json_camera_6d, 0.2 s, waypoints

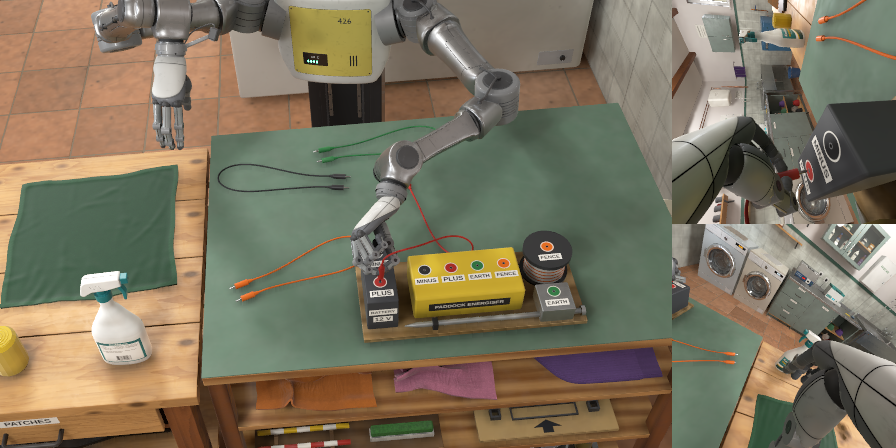R -326 -214 1773, 4 66 75, -14 74 -65, 104, tips 9 -10 133, 25 112 135, 7 113 135, -11 113 131. L 95 97 1675, 31 95 -8, 91 -28 31, 0, tips 18 -42 122, 19 -64 123, 7 -49 67, -11 -46 60. Base. Camera 1459, -4 -67 -74
{"right": {"position": [-0.326, -0.214, 1.773], "rotation": [0.990, 0.073, -0.124, -0.137, 0.744, -0.654], "gripper": 0.104, "thumb": [0.009, -0.010, 0.133], "index": [0.025, 0.112, 0.135], "middle": [0.007, 0.113, 0.135], "ring": [-0.011, 0.113, 0.131]}, "left": {"position": [0.095, 0.097, 1.675], "rotation": [-0.269, 0.165, 0.949, 0.911, -0.276, 0.306], "gripper": 0.000, "thumb": [0.018, -0.042, 0.122], "index": [0.019, -0.064, 0.123], "middle": [0.007, -0.049, 0.067], "ring": [-0.011, -0.046, 0.060]}, "base": [0.000, 0.000, 0.000]}

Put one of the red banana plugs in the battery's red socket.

{"right": {"position": [-0.326, -0.214, 1.773], "rotation": [0.990, 0.074, -0.123, -0.137, 0.744, -0.654], "gripper": 0.104, "thumb": [0.009, -0.010, 0.133], "index": [0.025, 0.112, 0.135], "middle": [0.007, 0.113, 0.135], "ring": [-0.011, 0.113, 0.131]}, "left": {"position": [0.095, 0.100, 1.677], "rotation": [-0.265, 0.166, 0.950, 0.912, -0.278, 0.303], "gripper": 0.000, "thumb": [0.019, -0.061, 0.113], "index": [0.022, -0.047, 0.114], "middle": [0.007, -0.048, 0.068], "ring": [-0.011, -0.046, 0.060]}, "base": [0.000, 0.000, 0.000]}
